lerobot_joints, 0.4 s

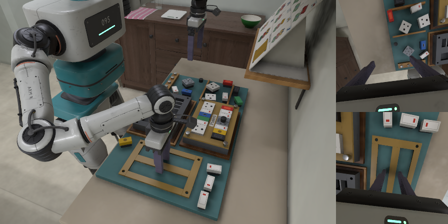R joints 59 45 -58 99 -111 101 -136, 473 -248 36, 0 0 -100, 4 -100 0, 45. L joints 97 71 -86 117 97 -99 47, 387 325 159, 0 1 -100, 0 -100 -1, 128. Torso joints 352. Base. Camera 683 -689 658, -30 71 -64, 92 39 0
{"right_j1.pos": 58.6, "right_j2.pos": 44.8, "right_j3.pos": -58.4, "right_j4.pos": 98.7, "right_j5.pos": -110.5, "right_j6.pos": 100.8, "right_j7.pos": -136.3, "right_grip.pos": 35, "left_j1.pos": 97.0, "left_j2.pos": 70.6, "left_j3.pos": -86.3, "left_j4.pos": 117.1, "left_j5.pos": 96.6, "left_j6.pos": -98.5, "left_j7.pos": 47.1, "left_grip.pos": 100, "t1.pos": 352.4, "forward.pos": 0.0, "left.pos": 0.0, "turn_left.pos": 0.0}

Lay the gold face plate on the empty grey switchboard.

{"right_j1.pos": 57.6, "right_j2.pos": 44.7, "right_j3.pos": -59.1, "right_j4.pos": 98.0, "right_j5.pos": -111.5, "right_j6.pos": 99.2, "right_j7.pos": -136.8, "right_grip.pos": 35, "left_j1.pos": 97.0, "left_j2.pos": 70.4, "left_j3.pos": -86.3, "left_j4.pos": 116.9, "left_j5.pos": 96.6, "left_j6.pos": -98.6, "left_j7.pos": 47.1, "left_grip.pos": 100, "t1.pos": 352.2, "forward.pos": 0.0, "left.pos": 0.1, "turn_left.pos": 0.0}
